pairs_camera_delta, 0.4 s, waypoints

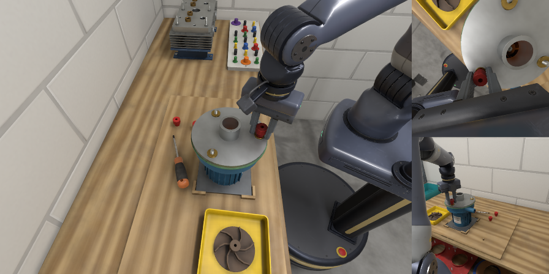R 129 -15 504, 0 62 78, -87 -38 31, 26. Base. Camera 596, 0 -62 -78

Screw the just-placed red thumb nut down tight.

position x=+0 y=+0 z=+0 rotation rx=+0.1 ry=-2.7 rz=-3.5 grip=-26 | base forward=+0 left=+0 turn_left=+0.0
